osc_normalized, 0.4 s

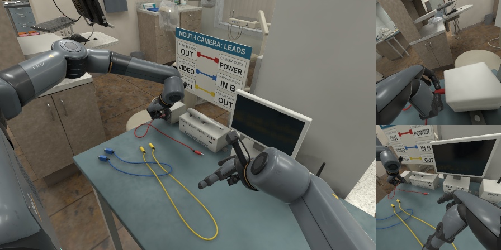R 482 -104 150, -33 60 -73, 94 18 -28, 71, tips 17 -13 122, 29 105 124, 6 44 75, -13 40 67. L 634 336 32, 22 4 -97, 39 -92 5, 0, tips 17 -36 106, 25 -57 108, 6 -45 64, -14 -43 56. Base. Camera 160 -329 586, 56 58 -59, 74 -67 3

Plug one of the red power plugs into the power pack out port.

[0.000, 0.000, 0.000, 0.000, 0.000, 0.000, -0.47, 0.000, 0.000, 0.000, 0.000, 0.000, 0.000, 0.000, 0.000, 0.000, 0.000, 0.000, 0.000, 0.000, 0.000, 0.000, 0.000, 0.000, 0.000, 1.00, 0.000, 0.000, 0.000, 0.000, 0.000, 0.000, 0.000, 0.000, 0.000, 0.000, 0.000, 0.000, 0.000, 0.000, 0.000]
